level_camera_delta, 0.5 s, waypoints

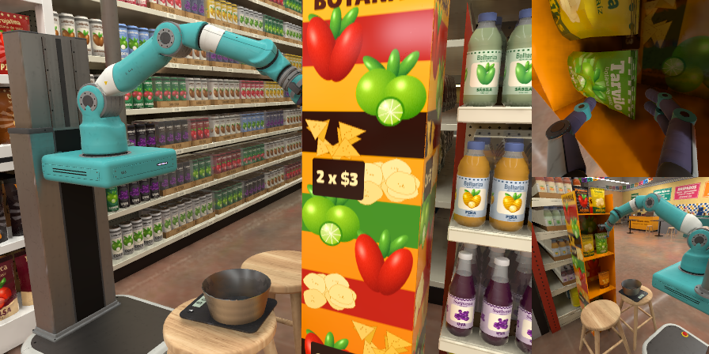R 157 50 983, 69 63 -36, 56 -78 -29, 63, tips 0 -39 122, 10 38 123, -10 38 123. Camera 1020, 0 20 98, 100 1 0

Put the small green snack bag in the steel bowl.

R525535490503499501501t500500500i500501500m500501500
